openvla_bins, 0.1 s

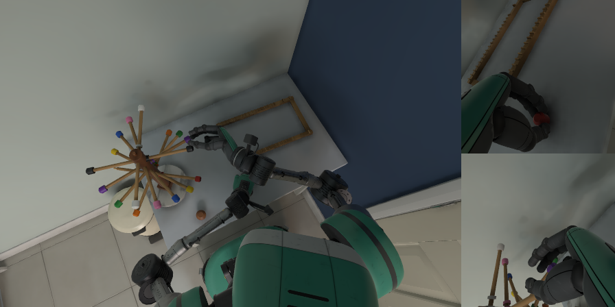R -107 -43 784, -99 2 10, 5 -78 63, 14, tips 15 32 125, 24 61 126, 6 61 125, -10 40 66, -21 39 59. L 68 142 1073, 2 34 94, -28 91 -32, 12, tips 15 -34 124, 23 -60 125, 6 -62 125, -10 -41 57, -22 -41 52. Base. Camera 1079, -1 -34 -94

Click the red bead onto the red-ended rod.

128 128 128 128 128 128 38 128 128 128 128 128 128 128 128 128 128 128 128 128 128 128 128 125 119 128 128 128 0 128 128 128 128 128 128 128 128 128 128 126 127 128 128 128 128 128 128
